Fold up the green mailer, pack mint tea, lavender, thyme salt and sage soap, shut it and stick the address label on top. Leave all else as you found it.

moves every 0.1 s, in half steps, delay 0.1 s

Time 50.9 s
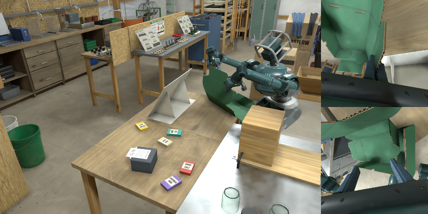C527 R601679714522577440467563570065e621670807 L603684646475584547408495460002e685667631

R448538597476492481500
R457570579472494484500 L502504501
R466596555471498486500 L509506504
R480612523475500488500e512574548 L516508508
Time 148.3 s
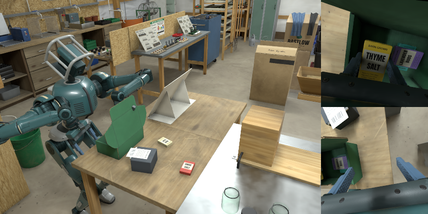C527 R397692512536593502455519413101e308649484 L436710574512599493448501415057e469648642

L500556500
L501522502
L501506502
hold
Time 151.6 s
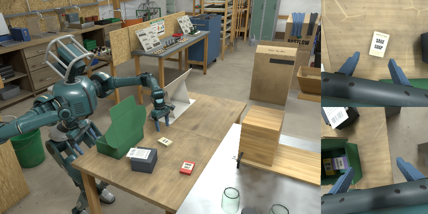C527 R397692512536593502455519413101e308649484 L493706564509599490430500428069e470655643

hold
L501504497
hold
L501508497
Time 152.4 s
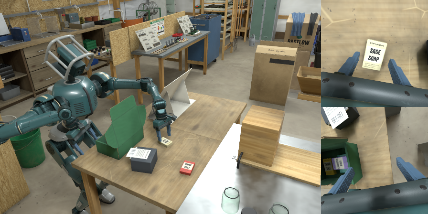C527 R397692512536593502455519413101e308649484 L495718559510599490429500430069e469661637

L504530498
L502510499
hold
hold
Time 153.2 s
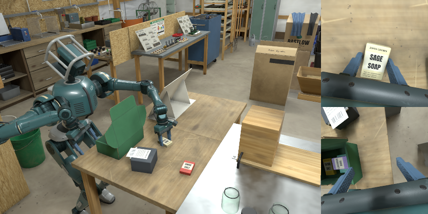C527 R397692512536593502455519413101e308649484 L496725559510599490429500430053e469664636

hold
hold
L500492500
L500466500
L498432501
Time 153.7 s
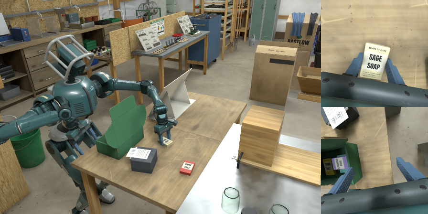C527 R397692512536593502455519413101e308649484 L496724559510599490429500430051e469664636

L491406512500498500500
L484392525500494500500
L475380541500494500500
L464374556501494502500e499436553
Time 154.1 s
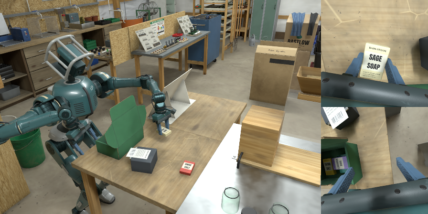C527 R397692512536593502455519413101e308649484 L494704562511599490431500428051e469656640

L455374568501494502500
L449382573501492502500
L444396576503492501500
L437412577503492501500
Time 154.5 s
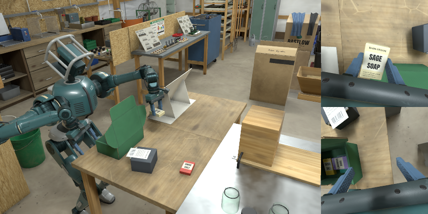C527 R397692512536593502455519413101e308649484 L483677578511599490435500424051e468642655

L421430577501494502500
L404450575501494502500e483474564
L385480565501494502500
L375510546501492502500
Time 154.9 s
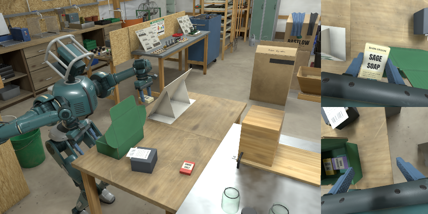C527 R397692512536593502455519413101e308649484 L467666591512599491438500421051e466638666

L378536519501492502500
L391552489502492504500
L417568452502492504500
L444584426501492502500e512504409
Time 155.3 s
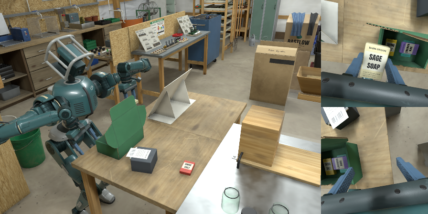C527 R397692512536593502455519413101e308649484 L444673593512599492443500418051e465636667

L465600414501494502500e511516403
L476610419500494500500
L484616441498494501500
L489616463
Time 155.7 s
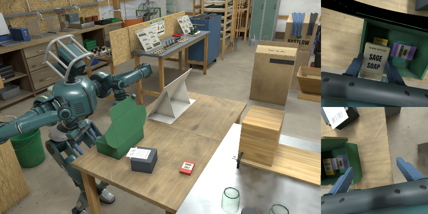C527 R397692512536593502455519413101e308649484 L437694577513599494447501415051e467639648

L493610483
L495598491
L498574496
L501546497e501518493
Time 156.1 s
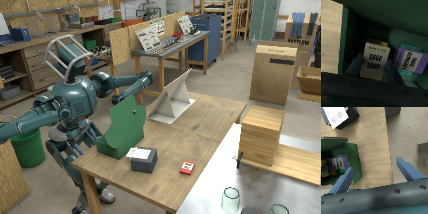C527 R397692512536593502455519413101e308649484 L435715574512599493447500415051e469651641

L500520500
L500506500
hold
hold
L500502500502500499512
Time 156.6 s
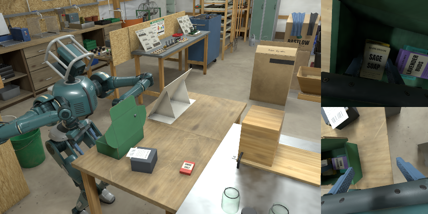C527 R397692512536593502455519413101e308649484 L435719574512599492447500415051e469653641

hold
hold
hold
L500488500
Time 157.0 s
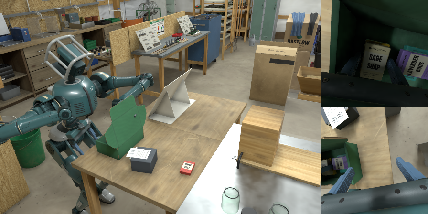C527 R397692512536593502455519413101e308649484 L435720574512599493447500415063e469653640

L502442504
L504400507498500501500
L506400511496500502500
L511426519494500501500
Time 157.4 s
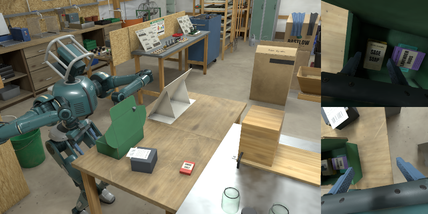C527 R397692512536593502455519413101e308649484 L436706575512599492447499415063e469648643

L525452537488502502500
L539466559481504503500
L556478581480504504500e490522656
L560486588481502503500e473528656
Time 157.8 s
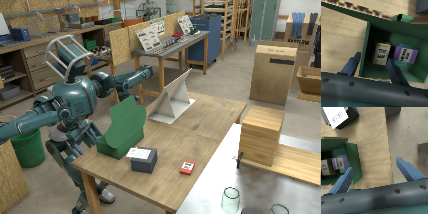C527 R397692512536593502455519413101e308649484 L444696586509597480446488417063e468647667

L539494559488502502500e475522600
hold
hold
hold
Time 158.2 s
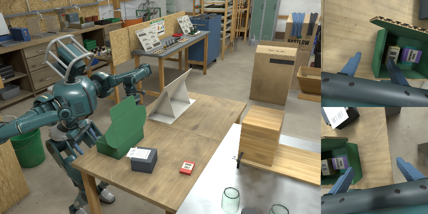C527 R397692512536593502455519413101e308649484 L448695594508596474445483418063e465650680

B499500500
B491497501
B478493503
L496498502 B463488505
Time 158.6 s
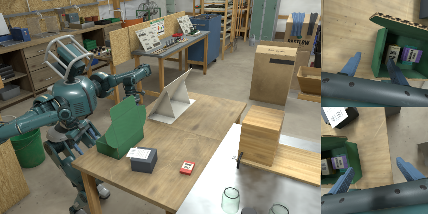C527 R396692512536593502455519413101e307649484 L447695594508596475445483418063e464649680

B452485506
B444482506
B442481507
B444482507
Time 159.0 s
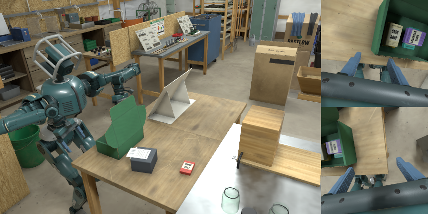C527 R376692519536593502456519412101e291649488 L426695602509596475447483417063e444650687

B451485506
B461488505
B474492503
hold
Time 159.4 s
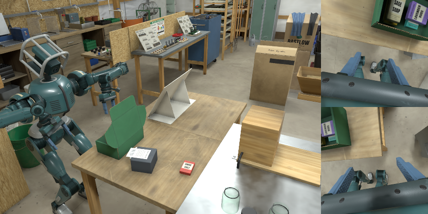C527 R358692525536593503458519411101e272649493 L406695609509596475448483416063e422650695

hold
L504502498500500500500
L500500500
hold
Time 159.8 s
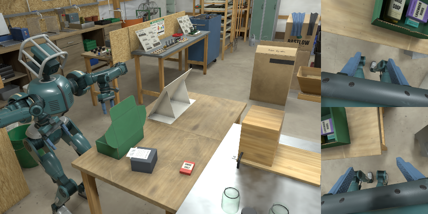C527 R358692525536593503458519411101e269649494 L406695609509596475448483416063e419650695

hold
hold
R531480496519524506460 L546466506496474515473
R563460491538546513460 L593434512495448530500
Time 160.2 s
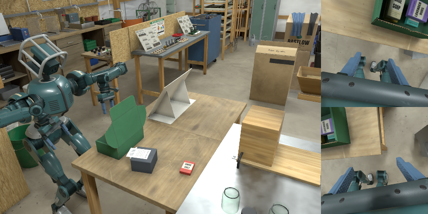C527 R358692525536593503457520412101e269649494 L406695609509596475449483416063e419649696

R581454488548556516460 L616424513492436538500
R579460487548558516460 L608432506492436538500
R577464484548558516460 L602440498492436538500
R579468483547558514466e565478505 L600448490494436537500
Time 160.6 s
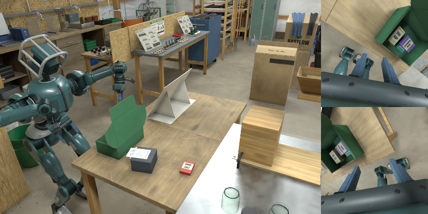C527 R374683522530593521423537447066e284643493 L429680611496596471498471404036e417649698

R582474481547558514500 L594458482493436535500
R581478479546558515500 L588466474493436535500e513484458
R582484477546556515500 L582478468491436536500e514486453
R583488474546556515500 L579486461493438535500
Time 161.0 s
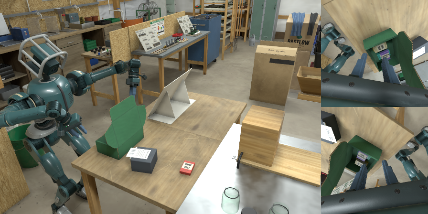C527 R393677518532585541406535502036e301640495 L450671606486591461554474420036e421645688

R585494469543552514500 L578496450495446530500
R585498464539548512500 L574504443494456523500
R580506467533542508500 L556518447496468518500
R572514478526534507500 L531530455497476513500
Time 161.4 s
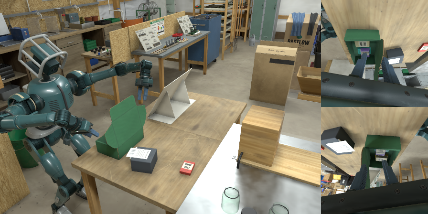C527 R408677511540577551410520539036e311642497 L463671596484587453579483441036e423645677

R555528502515520504500 L510542462
R540542522 L498552465
R530548534e521512507 L490556467
R527546531 L489552470
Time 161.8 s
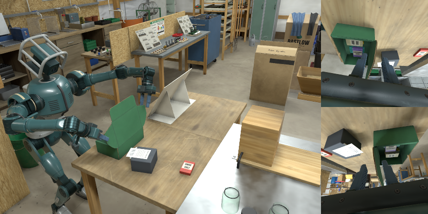C527 R419685514544573553415514552036e322647500 L464682588484586451584486447036e425650670

R517528521 L496532482500498500500
L499512494
hold
hold
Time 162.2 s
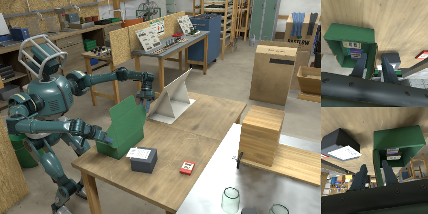C527 R422688516544573553415514551036e324648500 L464686585484586451584486448036e425652669

R500500500
hold
R500500500500500500464 L498498501500500500464
hold
L500500500
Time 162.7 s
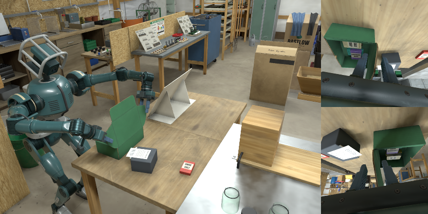C527 R422688516544573552415514551027e323648500 L464686586484586451584486448024e425652670

hold
hold
hold
hold
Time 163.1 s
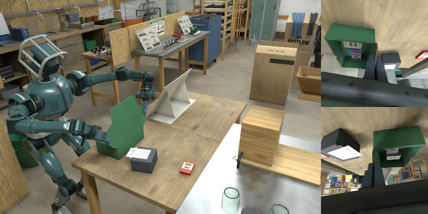C527 R422688516544573553415514551002e324648500 L464686586484586451584486448002e425652669

hold
R498500501500508500500 L498500501498494501500
R494502505502520499500 L493500504496480502500
R487504509503538496500 L485502505496462504500e494492555
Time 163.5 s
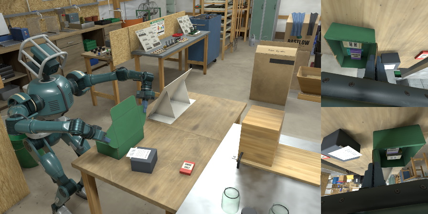C527 R421688517546573551417514555002e323648500 L464686586486586450586486451002e425652670

R481504516504554496500 L479502506494446505500e489488568
R480504519507562496500 L474502506492440506500
R484504521507560496500 L473502504493440508500
R488504521505554497500 L477502503495446507500
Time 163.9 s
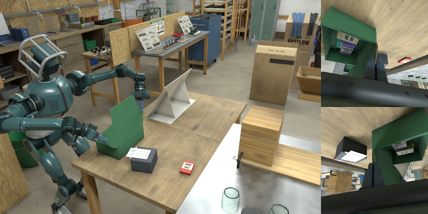C527 R418689520565569533445513582002e309642496 L459687587504582444598486487002e423650683

R491502518505540497500 L482502500496458506500
R496500513504528498500e508428534 L487502500498470505500
R499500512502522499500 L490502498498476505500
R500500509502522499500 L490502498498478505500
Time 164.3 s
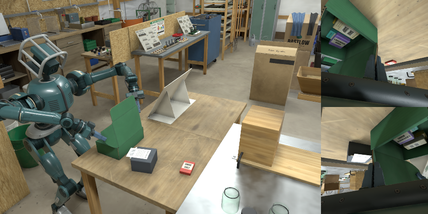C527 R416690523573566517469511594002e306628500 L456687587518581444598488515002e421648689

R497500508502522499500e521438550 L490502498498480505500
R498502510500522500500e516460537 L490502498498478505500
R499504512502524499500e513482518 L489502496498476505500
R499502512502526499500e506508495 L489502496498476505500
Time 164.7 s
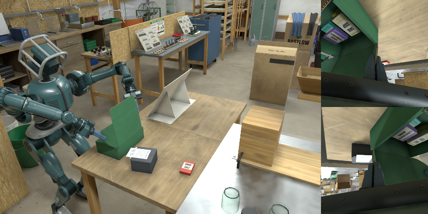C527 R415690525576565506484509598002e310616509 L454687587526580446595490531002e421647689

R501502511502526499500e505530479 L489502496498476505500
R501504511502526499500e507534479 L488502495498476505500
R501504515504530498500e518538482 L486502494496470504500
R503506523504546496500e540548487 L479504490494454505500
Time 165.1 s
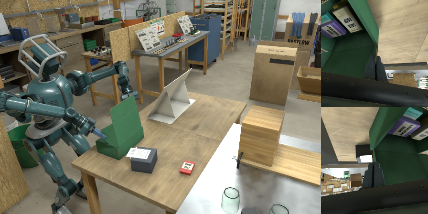C527 R415690528576564493503507600002e311620506 L452687586535579449587492548002e420645688

R505508529505562493500e569538508 L475506486492440506500
R508508530507566492500e587516535 L475506481490436507500
R507510528505560488500e588504550 L478508482487440504500
R504514525500550482500 L476514487483450497500
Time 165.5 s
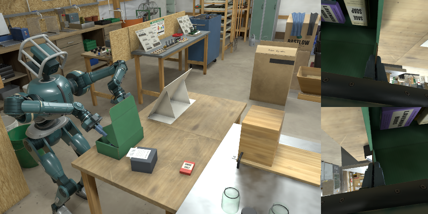C527 R416690534570559460549501587002e327627510 L447688582556575464556498583002e422641677

R499520521495538476500 L477520494479464488500
R493526517488522472500 L478526500479480481500
R490528512483510470500 L480530505479490477500
R488530508481502471500 L484530508481498476500
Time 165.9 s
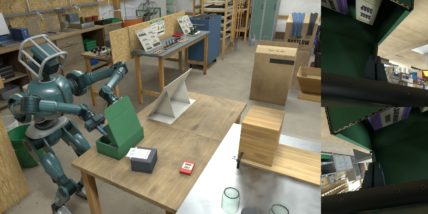C527 R416694537571543444564494577002e337630516 L444691582571561466540504591002e423642673

R489528505481500476500e535528521 L488530508484502477500
R491524504485498483500e529518521 L490526507487502484500
R493518504488498490500e522506522 L494520505493504490500
R496510502494498496500e512500514 L496514504496502497500
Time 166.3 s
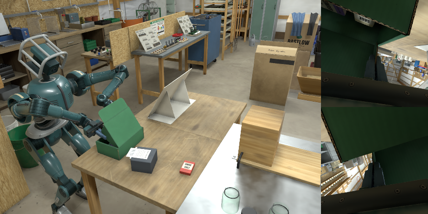C527 R413698539578523441562491578002e344636520 L441695583581543459542508591002e424648672

hold
hold
L493504504500502504540
L483500511503504505540
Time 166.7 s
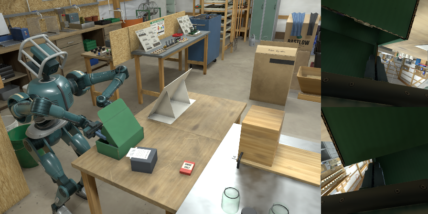C527 R413698539578520441561492579002e345637522 L441695584581540458542508590002e424650672

L454482525510516506540e491476536
L436464541519528506540e482456567
R500504500 L454466561530544507500
L492476569538554508500
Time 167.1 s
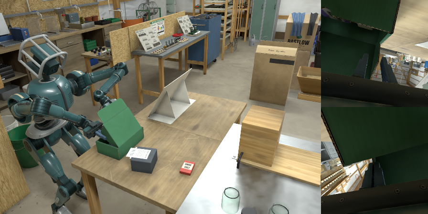C527 R413698539578520441561492579002e345636522 L431691590573548452555501584034e423645679

L518480563538556508500e436490641
L528478547536554509500e444490602
L533470535533550508500e457488562
L537460529530548507500
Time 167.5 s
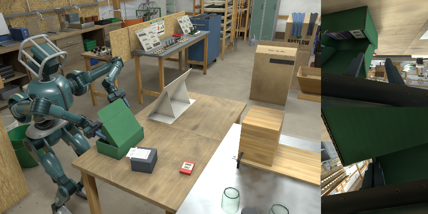C527 R413698539578520441561492579002e345636522 L435687602549566443582486555052e411642706

L538452521532550506500
L534444510537556506500
L528438497539560507500
L525430474540562509500
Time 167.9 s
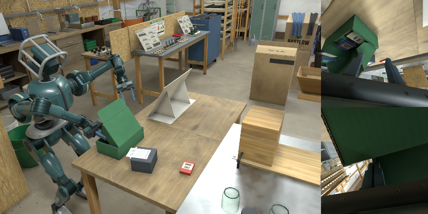C527 R413698539578520441561492579002e345636522 L443674605522583449598481512052e410636705

L525426452540562509500
L523436435539560507500
L516454429537554506500
L490478413527542504500e504470351
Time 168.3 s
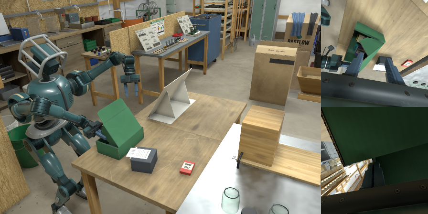C527 R413698539578520441561492579002e345636522 L447662596501595468595490471052e415627684

L461496394518528504500e491480366
L437508388514520502500
L429514399512518501500
L434524444507512501500
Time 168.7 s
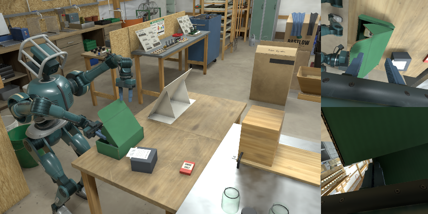C527 R413698539578520441561492579002e345636522 L438661574492598482587498451052e414622655

L447538493504506500500
L464554518
L479568515501500502500
L501574502505500511500
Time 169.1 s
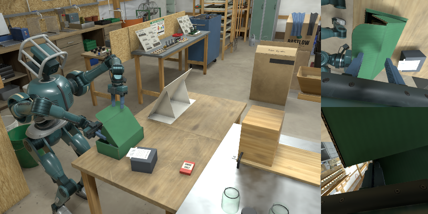C527 R413699539579520441561492579002e346637522 L428669572491599485585500447052e414623652

L521570489512500519500
L532558484518500527500e502544428
L530544483521500532500e490546409
L521532489515500526500e489540425
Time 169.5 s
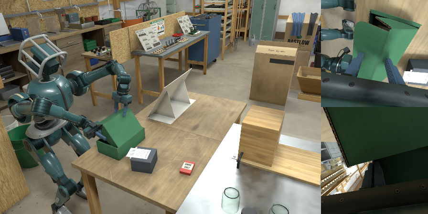C527 R413699539578521441562493578002e346637522 L431680570476597495583518448053e416630645

hold
L506520499
hold
hold
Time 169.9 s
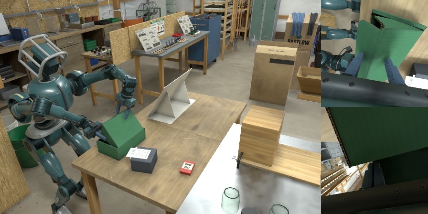C527 R413699539577521440562493578002e346637522 L433681569468595499581527449053e414635635

hold
hold
hold
R493494508502498499522 L507516496500502500488
